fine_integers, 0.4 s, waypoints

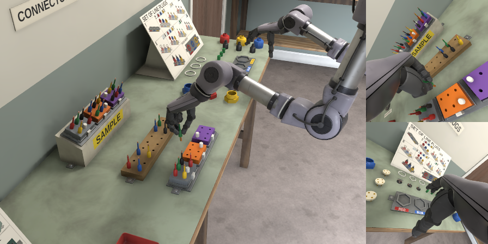R 514 -233 142, 23 0 -97, 97 -10 23, 96, tips 15 -12 123, 26 105 124, 5 106 125, -16 106 122, -40 102 103. L 479 396 101, -9 19 -98, -96 -27 3, 2, tips 15 -38 123, 21 -54 125, 5 -55 125, -12 -42 56, -28 -40 52. Base. Camera -78 1185 786, 47 -68 -56, -82 -57 0
51416,-23296,14180,22038,20027,2576,9600,1503,-1206,12306,2592,10543,12443,500,10634,12532,-1610,10619,12174,-3972,10203,10318,47942,39553,10089,-24067,18381,2850,187,1482,-3764,12317,2099,-5362,12541,500,-5539,12494,-1171,-4228,5616,-2761,-3960,5176,0,0,0

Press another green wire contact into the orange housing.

51384,-23276,14166,22034,20018,2570,9600,1499,-1201,12307,2591,10539,12445,500,10631,12533,-1610,10615,12175,-3972,10200,10320,41907,40083,8633,-26084,15148,2766,0,1977,-6864,10718,1904,-3513,11716,500,-3992,11657,-1159,-4234,5600,-2738,-3969,5160,4,-10,0
